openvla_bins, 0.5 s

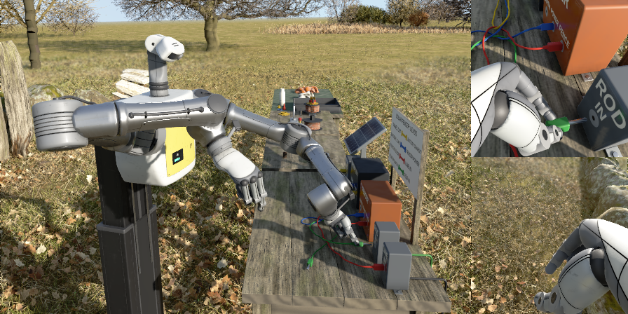R 45 113 1123, 22 88 43, 60 22 -77, 17, tips 15 28 134, 16 74 136, 7 47 80, -11 43 71. L 413 290 1572, 57 82 -1, -7 4 -100, 1, tips 17 -39 134, 17 -64 135, 7 -49 68, -11 -46 60. Base. Camera 812, -2 -96 -29

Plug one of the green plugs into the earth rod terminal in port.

128 128 128 128 128 128 40 128 128 128 128 128 128 128 128 128 128 128 128 135 128 126 126 129 125 0 128 128 128 128 128 128 128 128 128 128 128 128 128 128 128
